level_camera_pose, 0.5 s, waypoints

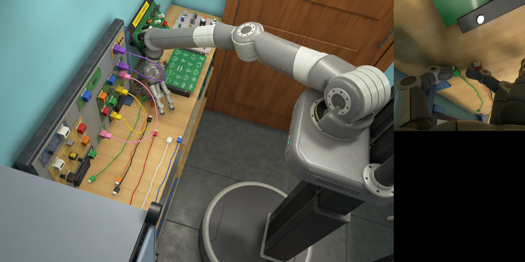R -92 1133 926, -12 96 -27, 74 -10 -67, 24, tips 0 -24 157, 30 124 157, 0 23 160, -30 124 157. Base. Camera 1946, 10 83 56, 99 -11 0
R477783481488596473574490433024t500500500i500500500m500500500r500500500 B500500500

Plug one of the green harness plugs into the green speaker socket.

R477784482492598482573494432032t500493505m500502500
